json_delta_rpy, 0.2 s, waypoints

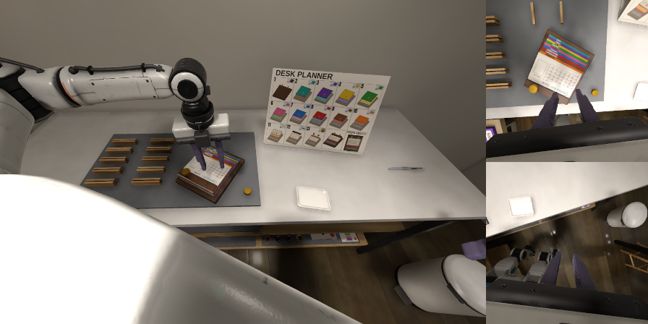R 350 -319 1032, 0 0 -100, 0 -100 0, 30. L 390 245 934, 1 -3 -100, 51 -86 3, 44. Base. Head 24 52. Camera 139 31 1344, 57 25 -78, 41 -91 0

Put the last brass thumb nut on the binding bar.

{"right": {"position": {"x": 0.0, "y": -0.2, "z": -0.7}}, "left": {"position": {"x": 6.2, "y": -25.3, "z": -6.3}, "rotation": {"roll": -0.2, "pitch": 0.7, "yaw": 16.4}}, "base": {"forward": -0.1, "left": 0.0, "turn_left": 0.0}}
